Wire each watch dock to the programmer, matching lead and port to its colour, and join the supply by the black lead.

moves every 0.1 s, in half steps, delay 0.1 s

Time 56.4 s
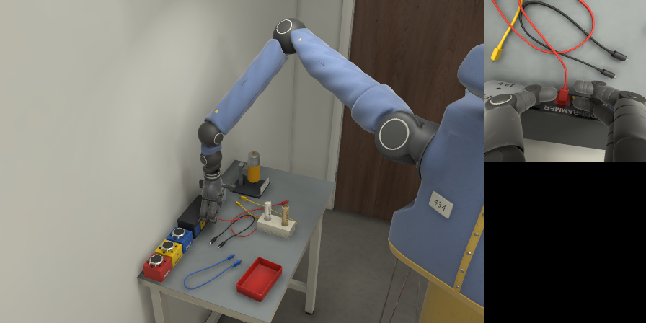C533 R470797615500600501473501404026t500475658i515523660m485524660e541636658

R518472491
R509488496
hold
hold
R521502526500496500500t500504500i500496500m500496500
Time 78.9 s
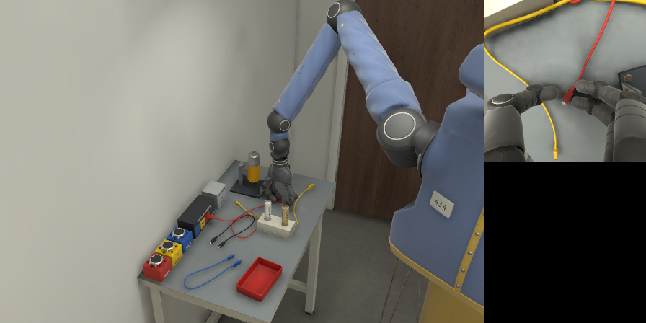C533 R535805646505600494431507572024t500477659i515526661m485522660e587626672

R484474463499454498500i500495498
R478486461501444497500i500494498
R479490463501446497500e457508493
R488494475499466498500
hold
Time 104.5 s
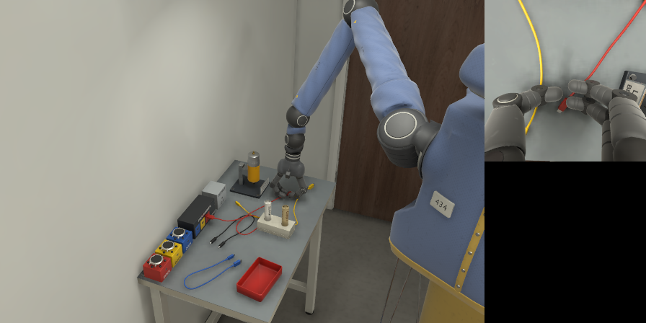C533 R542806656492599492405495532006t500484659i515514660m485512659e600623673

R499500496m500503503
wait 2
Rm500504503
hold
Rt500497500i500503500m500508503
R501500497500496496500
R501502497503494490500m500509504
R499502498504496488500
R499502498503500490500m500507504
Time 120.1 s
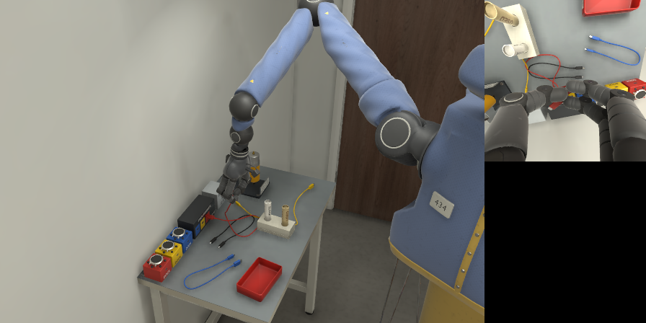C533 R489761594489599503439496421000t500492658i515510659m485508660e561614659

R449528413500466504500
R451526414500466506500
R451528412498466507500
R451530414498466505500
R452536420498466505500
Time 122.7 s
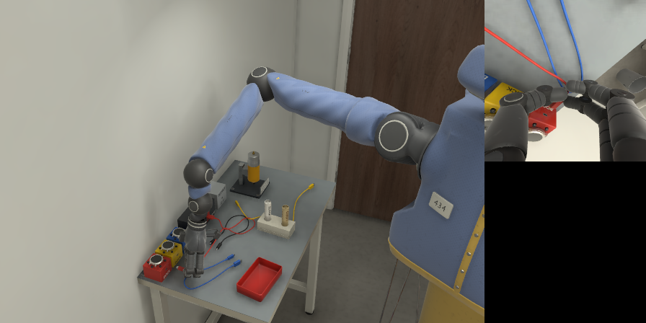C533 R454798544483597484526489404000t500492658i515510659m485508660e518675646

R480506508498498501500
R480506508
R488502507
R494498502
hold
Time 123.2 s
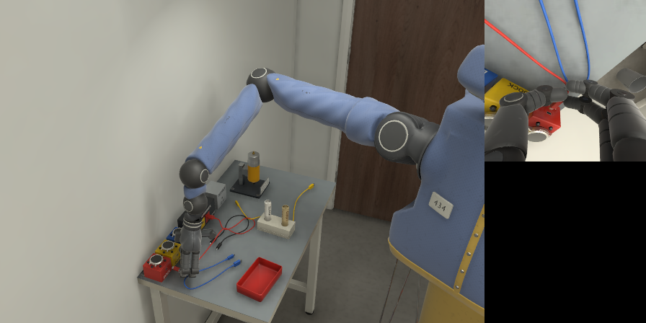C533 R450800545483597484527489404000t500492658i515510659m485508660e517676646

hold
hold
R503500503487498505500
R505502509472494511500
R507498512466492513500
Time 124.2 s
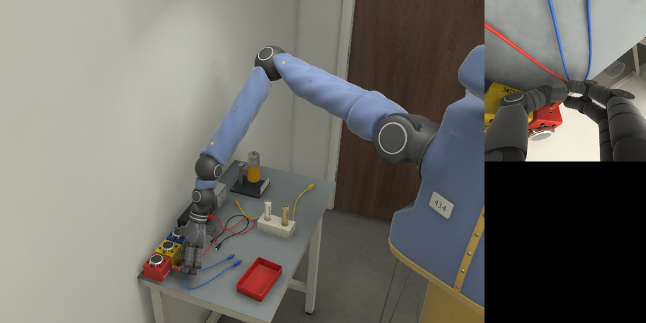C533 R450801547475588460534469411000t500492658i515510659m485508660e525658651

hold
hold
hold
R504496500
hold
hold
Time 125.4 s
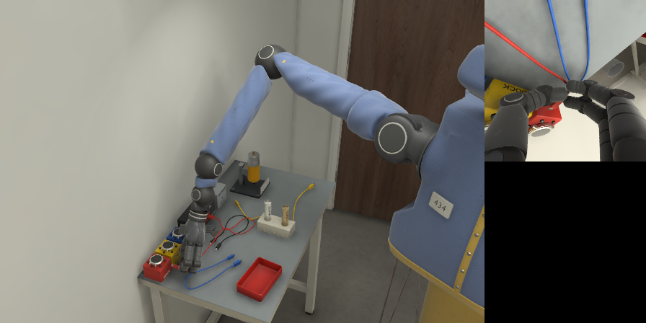C533 R449799547475588460534469411000t500492658i515510659m485508660e525657651

R492502497
R494502496
R496502495
R496500495
R497500497
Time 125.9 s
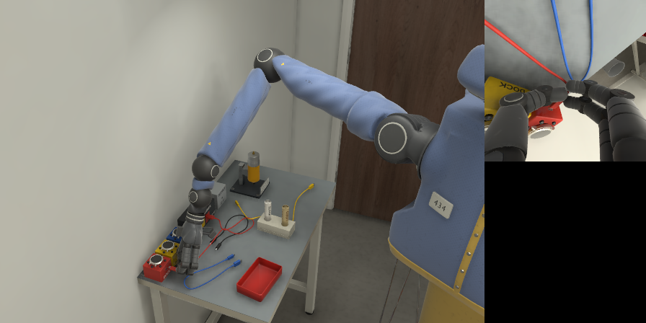C533 R447801546475588459534469411000t500492658i515510659m485508660e524660651

hold
hold
hold
R500496500
R499498498
R499498498
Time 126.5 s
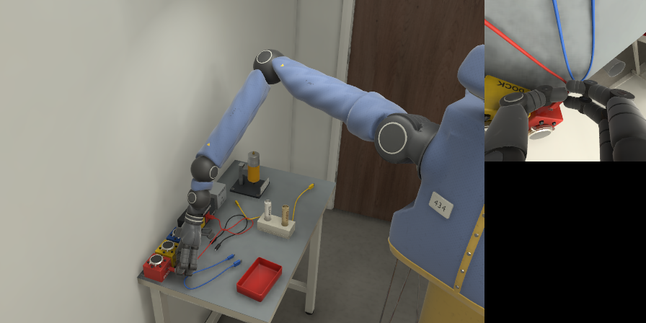C533 R446801546475588459534469411000t500492658i515510659m485508660e524661651

hold
hold
hold
R499498498
R499500496
R499498498500498500500
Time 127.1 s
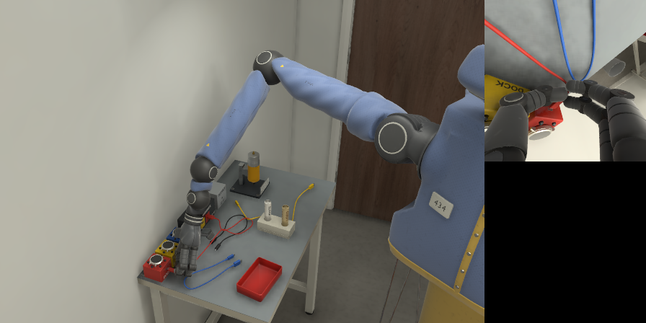C533 R445802545475588460534469411000t500492658i515510659m485508660e523662651

hold
hold
R503494501
R504492500
hold
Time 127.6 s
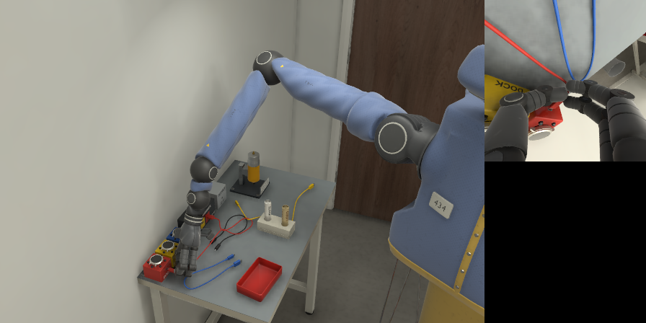C533 R446801545475588459534469411000t500492658i515510659m485508660e523662650

hold
R500498500
hold
R499498498
hold
hold
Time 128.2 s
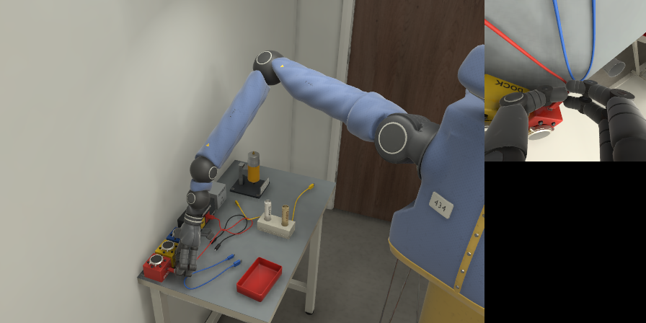C533 R445801545476588459534469411000t500492658i515510659m485508660e523662650

hold
R505494502
R508492503
R505494502
R502496499
R499498498
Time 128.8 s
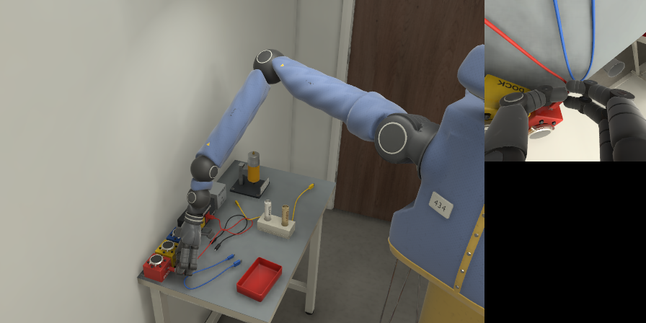C533 R446801546476588459534469412000t500492658i515510659m485508660e524661651

R497500497
hold
hold
hold
R499496503496500501500
R498494507493498503500
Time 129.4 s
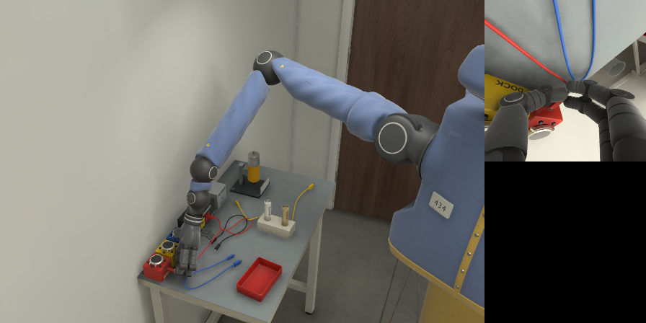C533 R445801545475588460534469411000t500492658i515510659m485508660e523662650

R497494508502498499500
R494494507512498493500
R491494504507498495500
R489492504496498501500
R490494508
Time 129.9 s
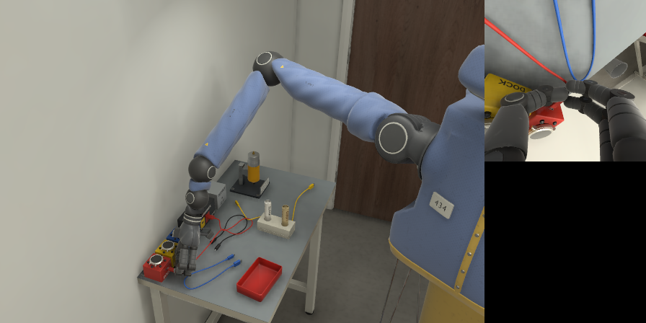C533 R445801546476589462532470410000t500494658i515510659m485508660e523663650

R488496509
R488494509
hold
R487494505t500501498i500499500m500495498
R487496505
R489498504
R490498508
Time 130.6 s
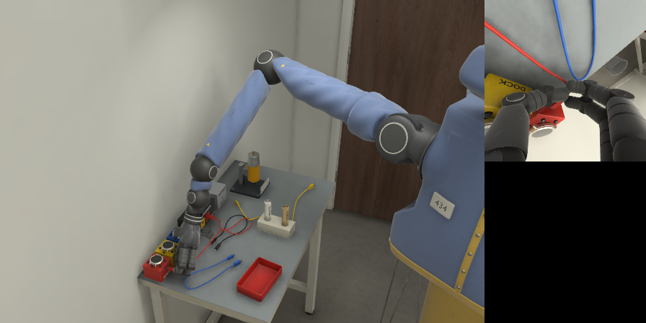C533 R445801546474588461532469410000t500494658i515510659m485509661e523662650

hold
R491496510
R490496508
R490496506
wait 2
R493496505
R497496503499494498500
R499496503509494495500
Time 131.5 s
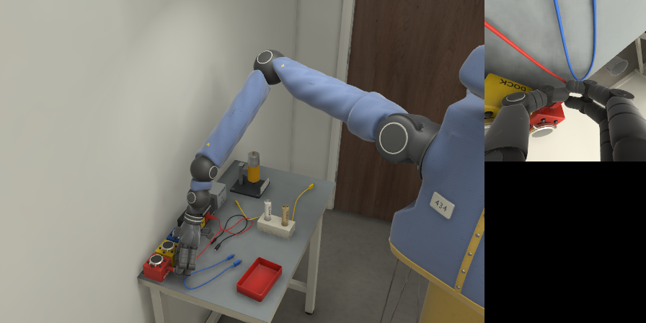C533 R445801546474588461532470410000t500494659i515510659m485509661e523662651

R500494500517494489500
R499492498521496488500
R499494498523498487500
R499494498523498489500
R501494497523498489500
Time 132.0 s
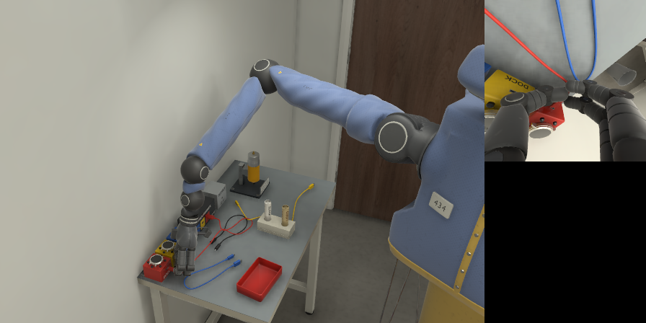C533 R445801546482595474532480407000t500493658i515510659m485508660e520671648

R501494497525500488500
R501494497523500489500
R500496500517500493500
R498494501
R496494501
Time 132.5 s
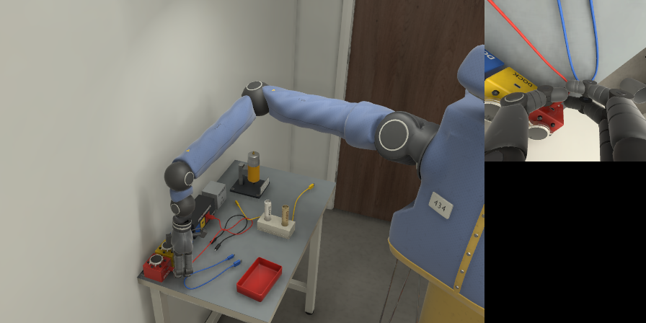C533 R445800547490599492532495405000t500493658i515509659m485508660e513687640

R494496502
R494498502
R494496502
hold
R494494502
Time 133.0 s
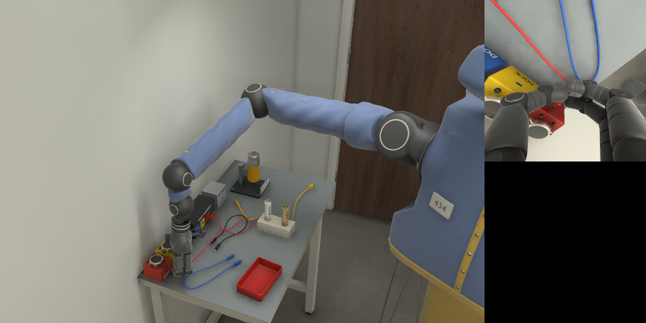C533 R444800547490599493532496405000t500493658i515509659m485509660e512688639

R496496500
R496500500
R496502501
R499500503
R500496504
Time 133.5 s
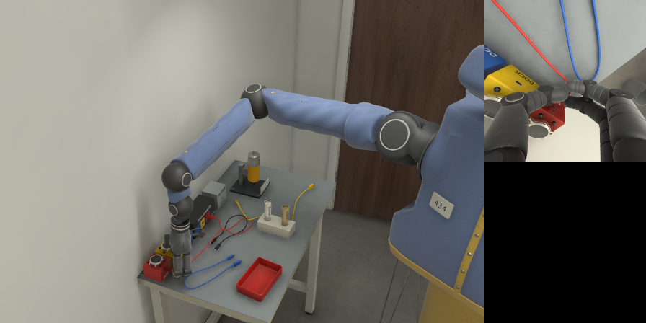C533 R444800547490599493532496405000t500493658i515509659m485509660e512688639

R501494504t500503498i500499500m500494498
hold
R499496498t500504497i500498499m500493497
hold
Rt500505496i500498499
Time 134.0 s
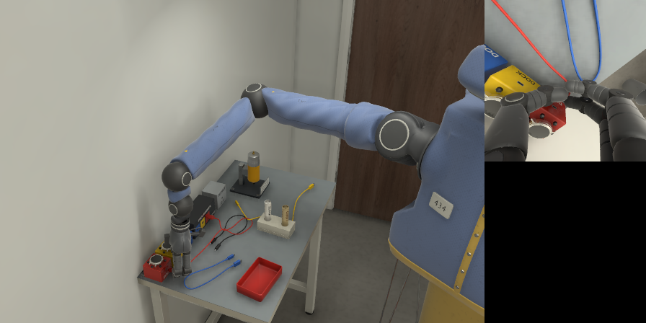C533 R444800547490599493532496405000t500493659i515509658m485509661e512688639

hold
Rt500506496i500498500m500492497
hold
Rt500507495i500498499m500491496
hold
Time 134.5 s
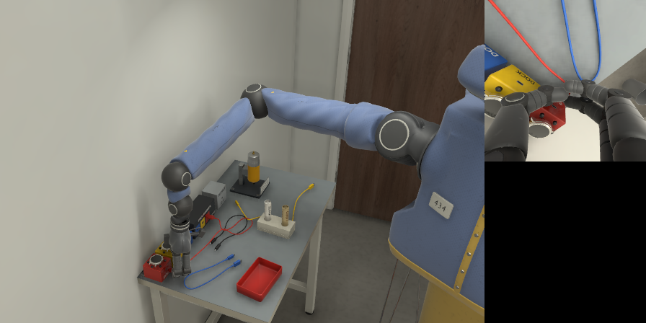C533 R444800547491599493532496405000t500494659i515507658m485509661e512688639

Rt500508494i500497498m500490495
hold
hold
Rt500509493m500489494
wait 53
R516492498502494499500
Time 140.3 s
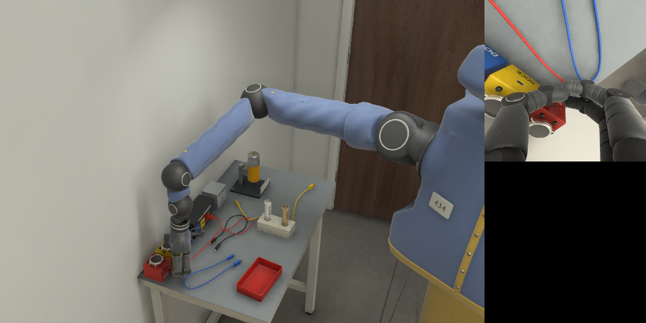C533 R444800547491599493532496405000t500494659i515505657m485509661e512688639

R531486497506486498500
R539480500510474494500
R539478502514464492500t500507495i500499500m500490496e489506487
R536480503515462494500t500505497i500502501m500492497
R530482505515466494500t500502498i500503502m500494498
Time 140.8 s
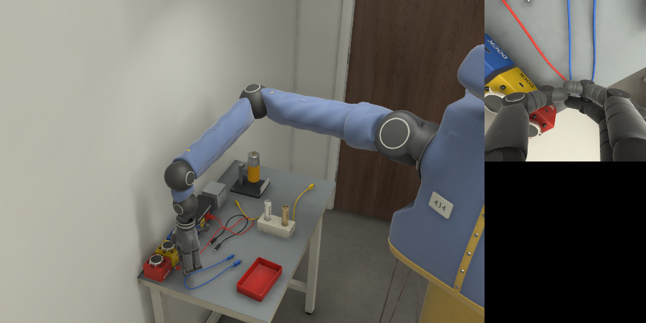C533 R451796548495600499551502414000t500494659i515505657m485509661e511688638

R520488503509480496500
hold
Rt500504498
hold
R502498506
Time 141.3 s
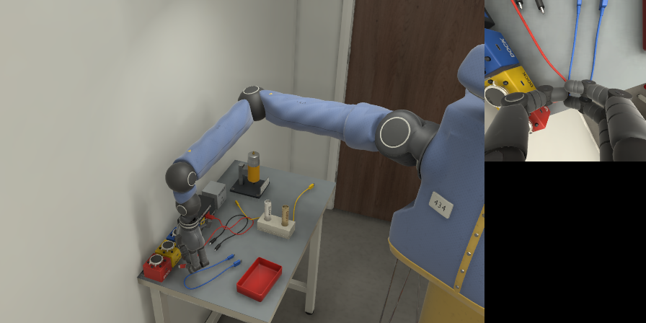C533 R454795548496600504562505422000t500493659i515508659m485508661e510689637

R503502531502500499500
R505510556503500501500
R508522570503500503500
R514534568503500503500
R519542542
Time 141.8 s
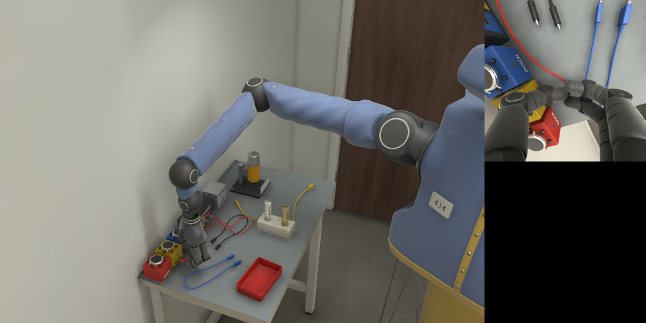C533 R455799561496600506562508422000t500493659i515508659m485508661e513683641

R520542514
R517532500
R509514496
R506504498
hold
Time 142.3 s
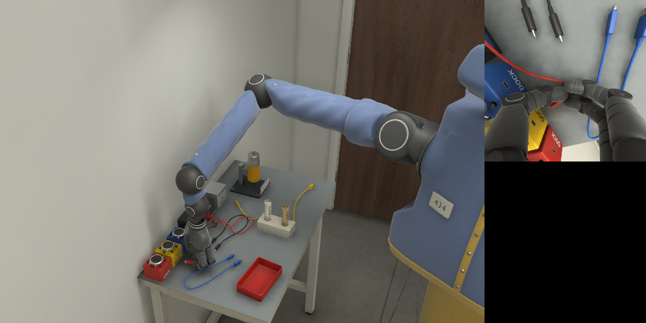C533 R458807564495600507561508422000t500493659i515508659m485508661e515681644

hold
R504502500
hold
hold
R504504499
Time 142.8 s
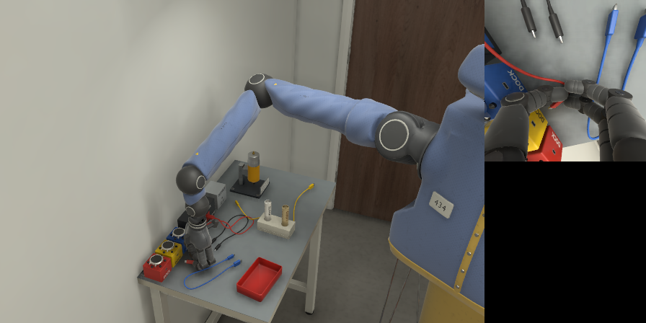C533 R458807564495600506561508422000t500493659i515508659m485508661e516681644

hold
hold
R504504499502498499500
hold
hold
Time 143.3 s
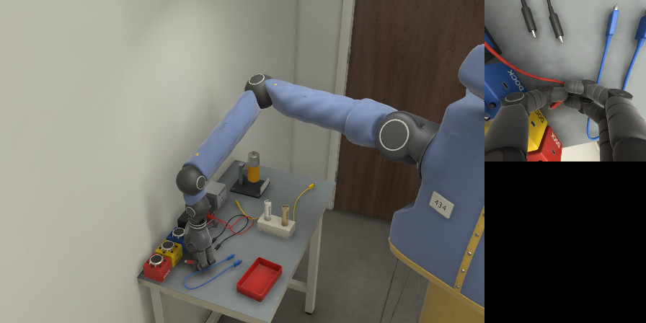C533 R458807564495600507562509422000t500493659i515508659m485508661e515681644

R504502499t500503498
R504500499t500499499i500503501m500499499
Rt500492500i500508501m500506499
Rt500487501i500511501m500512500
Rt500487502m500512501
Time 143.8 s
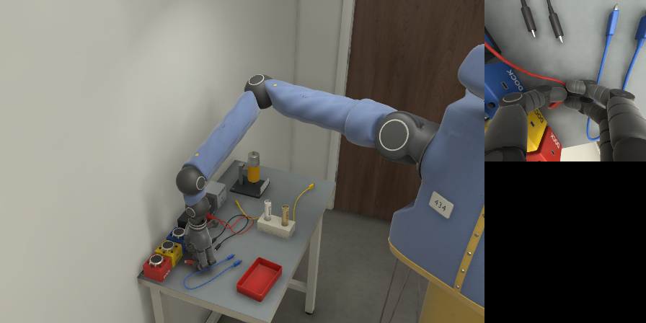C533 R458808564495600507562509422000t500489658i515512660m485510660e515681643

Rt500491500m500508500
Rt500497499i500503500
Rt500500499m500503500
Ri500501500
hold
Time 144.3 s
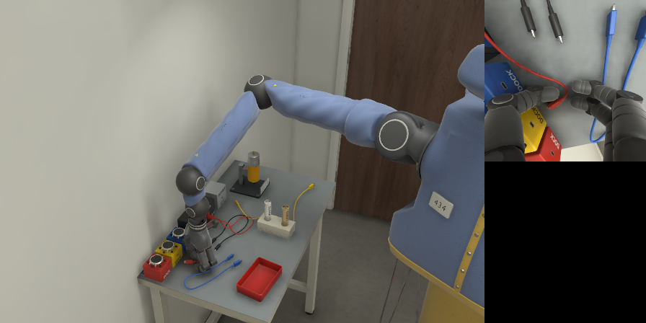C533 R458808564495600507562509422019t500478659i515519660m485520660e515681643

Rm500501501
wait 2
R502494499501518502500
R499492498503532503500m500500501
R497492497503524501500
R495494498m500499500
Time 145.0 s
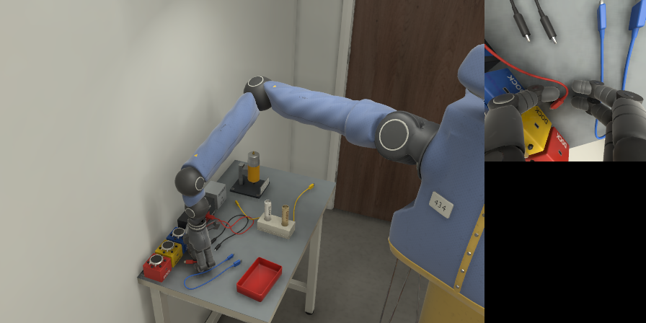C533 R458807564495600509552510415019t500479659i515520660m485521661e515682643

hold
hold
hold
Rt500505500i500496500m500494499
hold
Ri500495501m500494500
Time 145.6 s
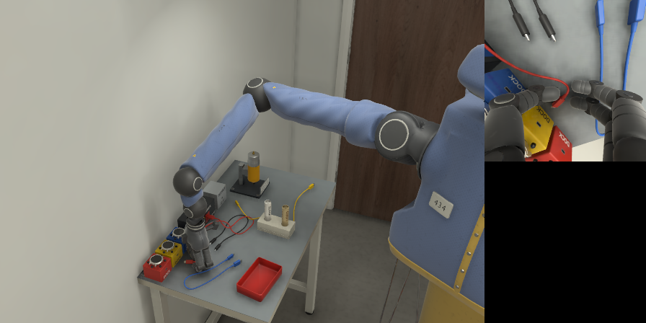C533 R457807564496599509549510414016t500480659i515519660m485519660e514684642

Rt500503500i500495500m500495500
Rt500503500i500495500m500495500
Rt500503500i500495500m500495500
Rt500504500i500495500m500495500
Rt500504500i500495500m500495500
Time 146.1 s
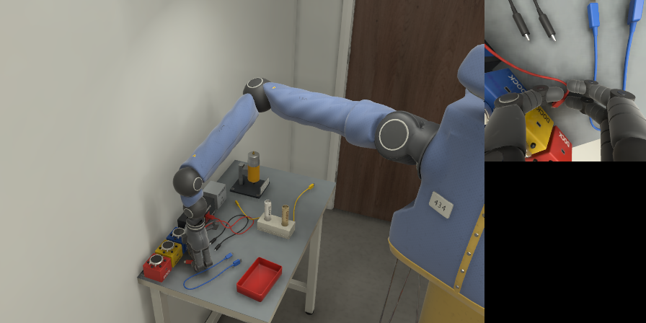C533 R457807564496599509549510414001t500486659i515511660m485510660e514684642

Rt500504500m500497500
Rt500500499i500500499m500499499
Rt500500499i500500499
hold
Rt500502499i500498500m500498499
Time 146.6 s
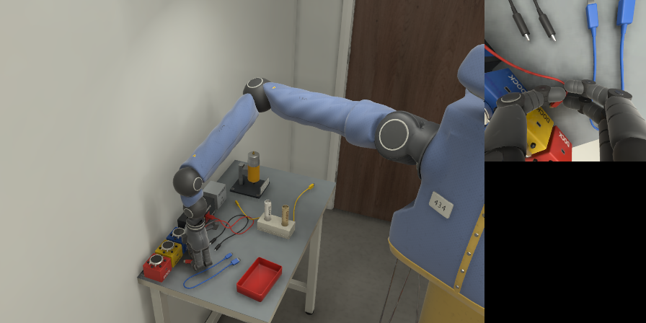C533 R457807564496599509549510414000t500489658i515508659m485507660e514684642

hold
Ri500499500
R503500501t500501500
R503502501
R503502503
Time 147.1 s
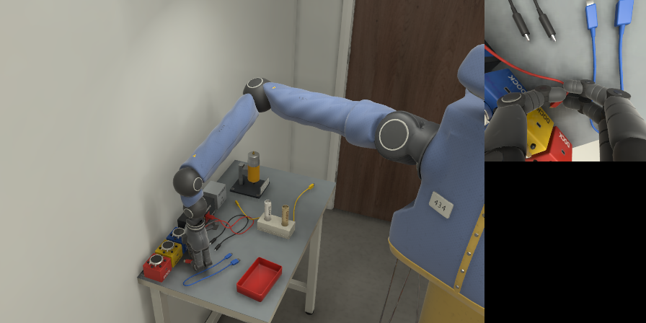C533 R457807564496599509549510414000t500490658i515506659m485507660e514684642

R503502503
R503502503
R504504505
hold
Ri500499500
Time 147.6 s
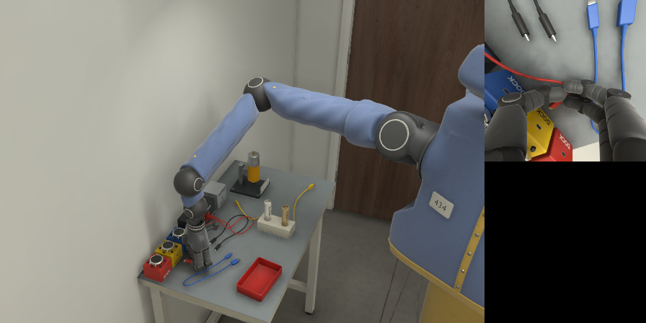C533 R457808564495599509549510414000t500490658i515506659m485507659e514683642

Rt500501499m500498500
Rt500502499
hold
R504502505
hold
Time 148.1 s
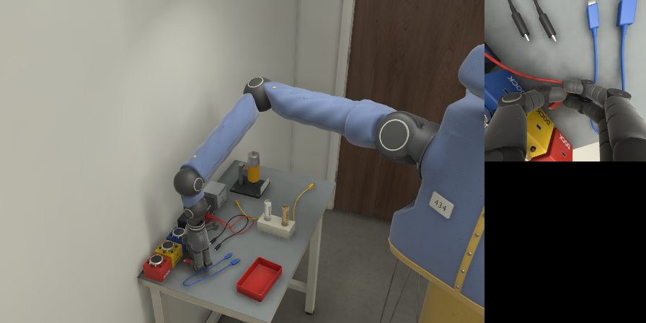C533 R457808564495599509549510414000t500490658i515506659m485507659e514683642

R504502505
hold
hold
R504502505
hold
